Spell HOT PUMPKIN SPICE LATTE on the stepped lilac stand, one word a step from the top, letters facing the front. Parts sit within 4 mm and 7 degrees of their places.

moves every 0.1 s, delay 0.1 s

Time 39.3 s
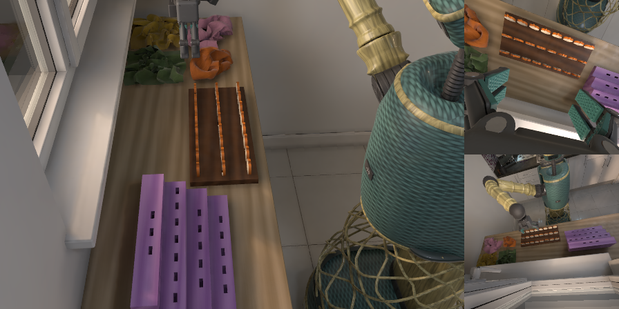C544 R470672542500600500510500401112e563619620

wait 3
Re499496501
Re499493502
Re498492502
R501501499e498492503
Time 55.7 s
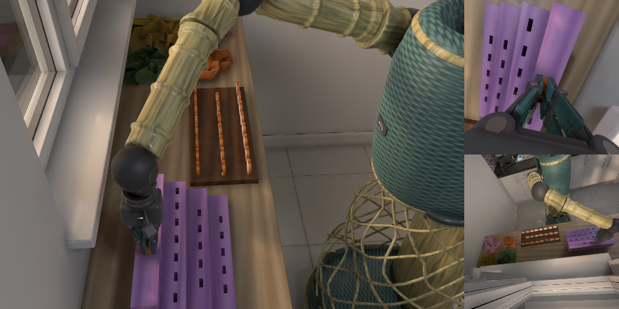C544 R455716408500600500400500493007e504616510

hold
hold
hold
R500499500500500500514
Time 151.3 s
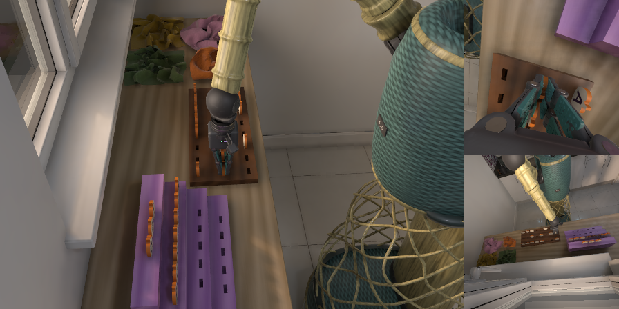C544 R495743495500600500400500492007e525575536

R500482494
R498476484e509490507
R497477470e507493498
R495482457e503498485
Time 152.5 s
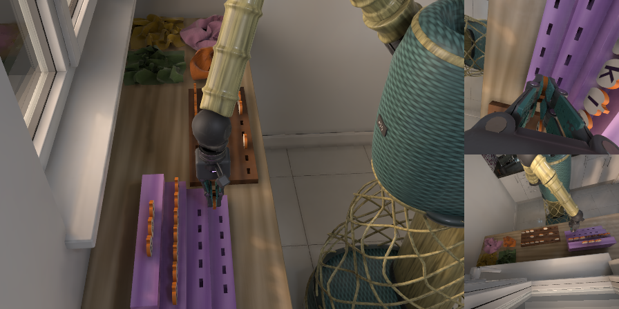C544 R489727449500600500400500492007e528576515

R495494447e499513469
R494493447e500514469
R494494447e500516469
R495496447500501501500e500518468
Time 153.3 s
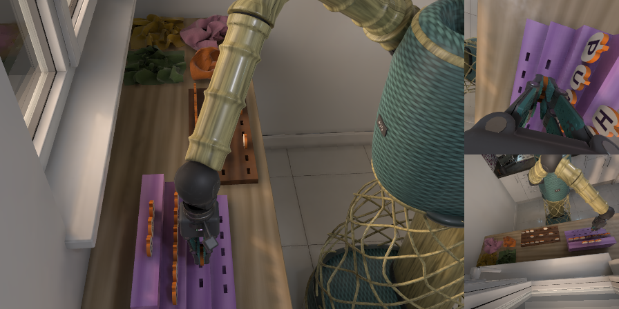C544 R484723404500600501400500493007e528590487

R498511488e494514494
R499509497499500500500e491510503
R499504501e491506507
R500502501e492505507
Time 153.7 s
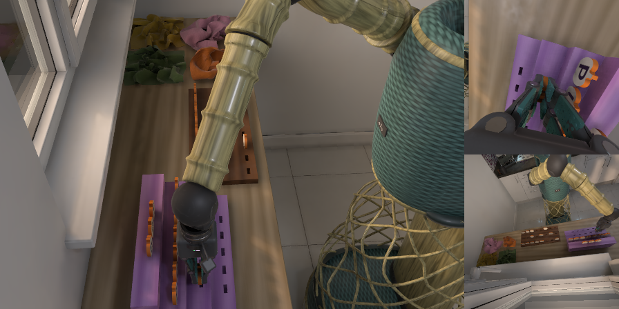C544 R483727397500600500400500493007e526596482

Re495504505
hold
hold
hold
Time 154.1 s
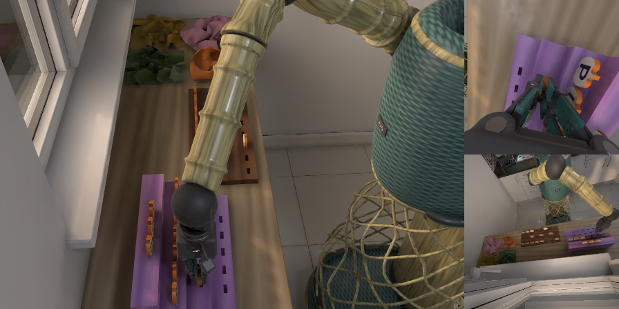C544 R483728397500600500400500493007e524598484

hold
R500501500
R501501501
R502502501
R502502501
R501503501
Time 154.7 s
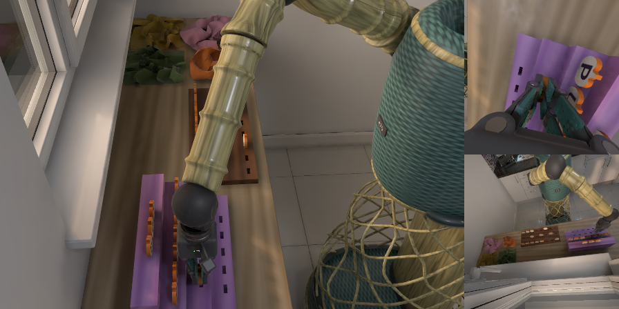C544 R484728397500600500400500493007e524598484

R500503501
R500504500
R500505500
R501505499
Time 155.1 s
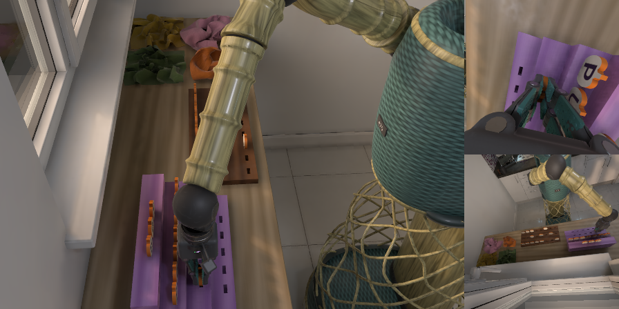C544 R484730397500600500400500493007e523598484

R501506500
R500506500
R500505500
R500504500
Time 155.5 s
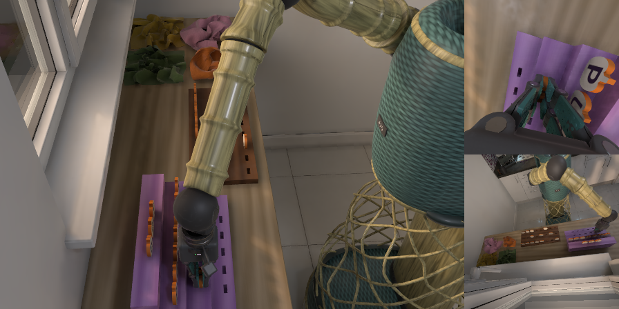C544 R484732397500600500400500493007e523599483

R500503500
hold
hold
R500501501500500500514
hold
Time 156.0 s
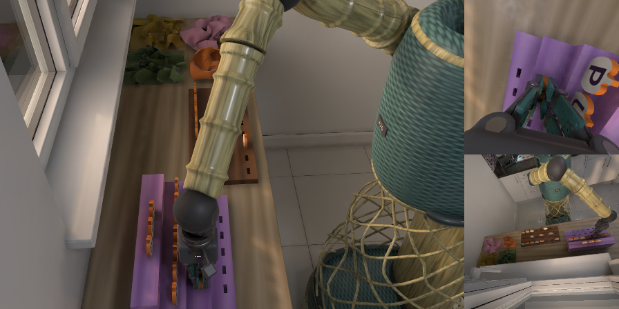C544 R484733397500600500400500493007e523600483

hold
hold
R500493499
R500483499e502492506
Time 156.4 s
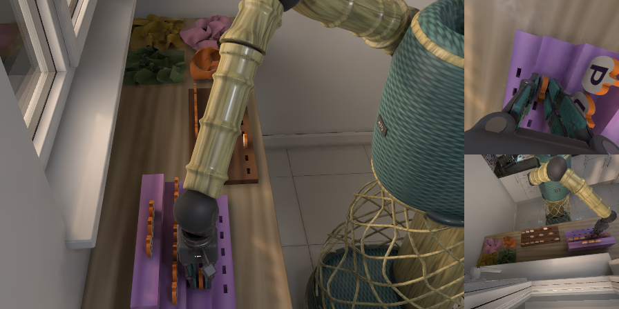C544 R484734397500600500400500493021e523600483

R501473505e503484513
R502465515e505475520
R503467528500500500509e506470528
R505478543e504472535
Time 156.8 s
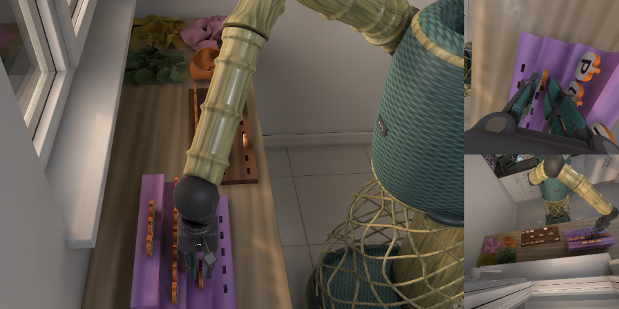C544 R484723400500600500400500493021e525593488

R505490552e502475539
R504497555e501478539
R505501556e502481538
R506502556e502484537
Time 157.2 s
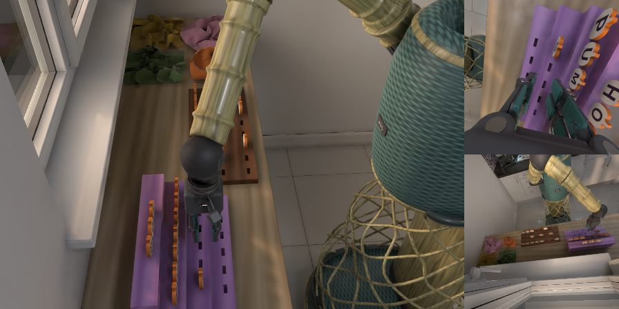C544 R486717420500600499400499493030e526581504

R506502556e503485537
R506502555e503486537
R505503555e504488536
R505503555e505489536
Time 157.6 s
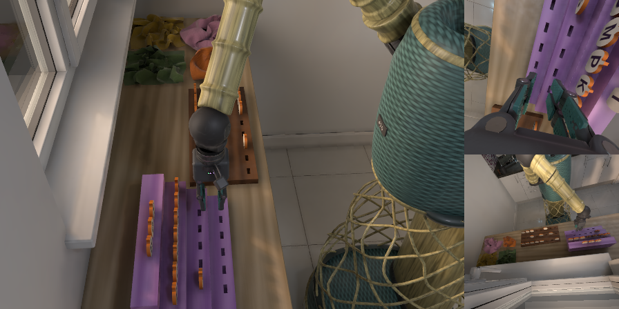C544 R489718445500600499400500493030e528575520

R505502555e506489537
R505502555e506490537
R506502555e507491537
R506503555e509493537
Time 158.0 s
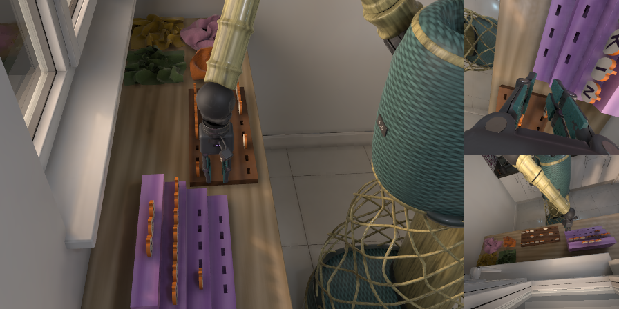C544 R491719469500600499400500493030e531570537

R506503555e510494538
R505502555501499500500e510494538
R505502555e511495538
R506502554e512496538
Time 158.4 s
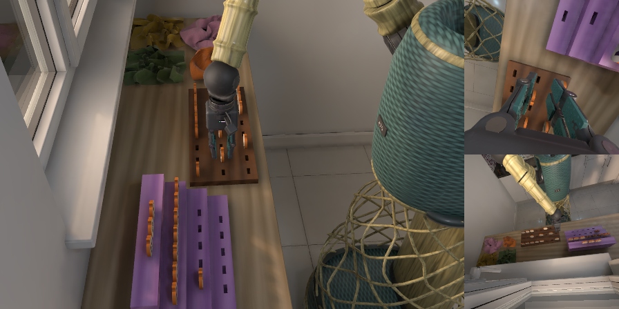C544 R494721493500600499400500492030e535567554

R506502554
R505502554
R505502554e515501542
R505502555e517503545
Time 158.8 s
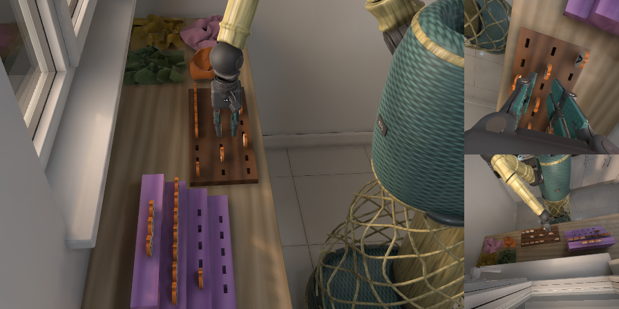C544 R496722513499600499400499492030e541565570

R505503556500500499500
R505502555
R505502554501500500500e522503538
R505502554e523505539
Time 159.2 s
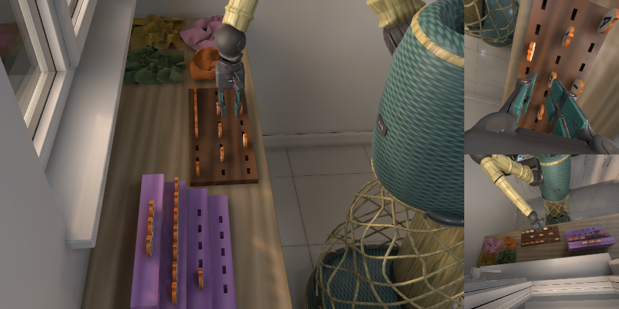C544 R499723541500600499400500492030e550567591

R505502555e525507539
R505502556e526507537
R505503555e527509536
R505503554e527510534
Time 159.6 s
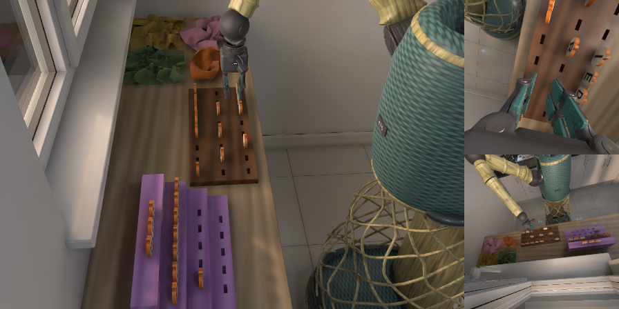C544 R502724564500600499400500492030e561571609

R504506553e525511530
R503509551e520512526
R503512541e511511519
R502514526
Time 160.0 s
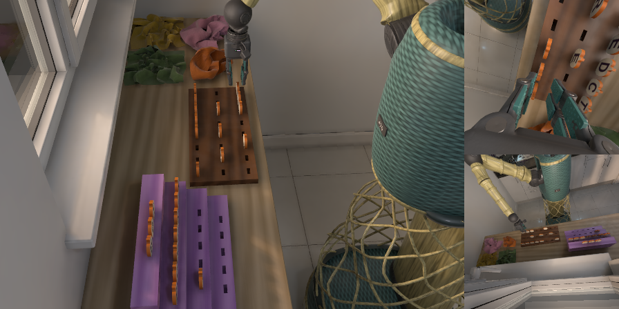C544 R504727587500600499400500492030e573577623

R500512513
R499506503
R500501500
hold
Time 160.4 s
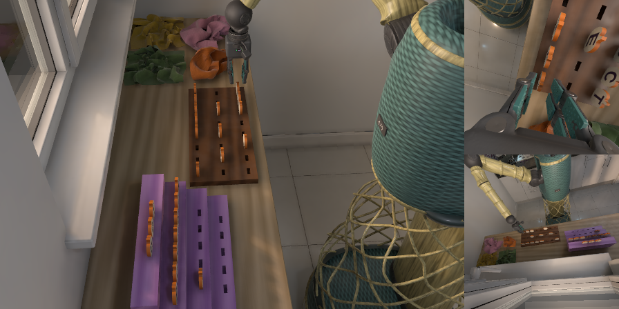C544 R505732594500600500400500492030e572579626

R500500500
hold
hold
R501507500
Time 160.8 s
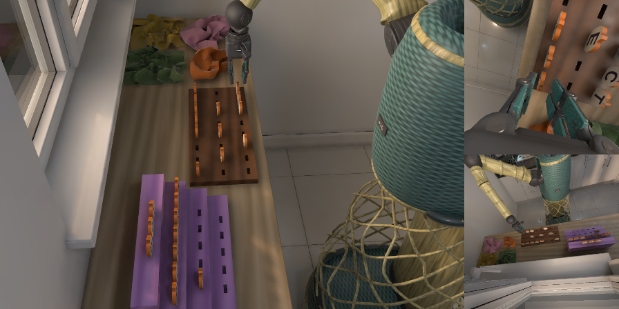C544 R505732595500600500400500492030e572579626

R501516500e489508500
R500521500
R500520500
R501514500
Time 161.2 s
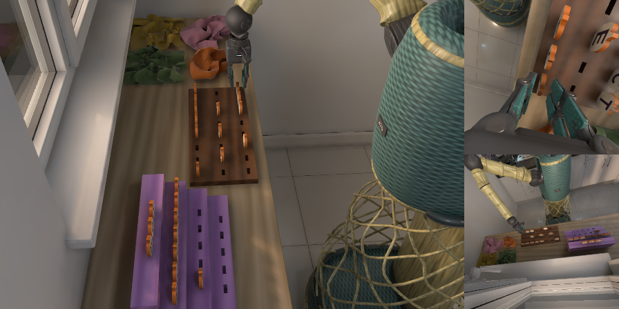C544 R505738595500600500400500492030e567582625

R501508499
R500503500
R500501500
hold
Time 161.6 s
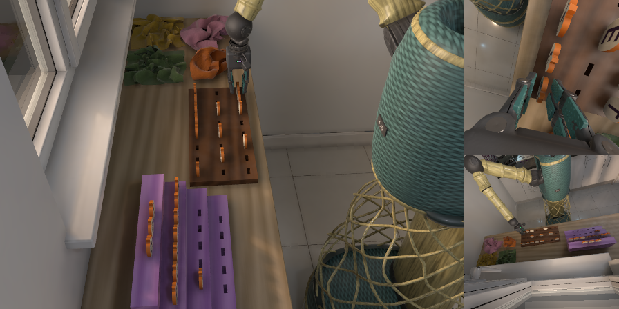C544 R505743595500600500400500492030e563583624

R500500499500500500470
hold
hold
hold
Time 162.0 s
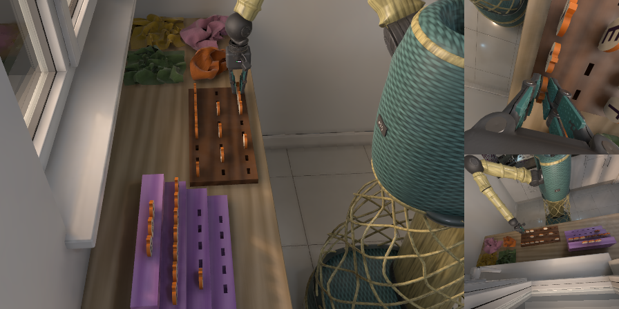C544 R505743595500600500400500492007e563583624

R500498500
R500491500e509498505
R500482499e515494505
R501469496e523487503
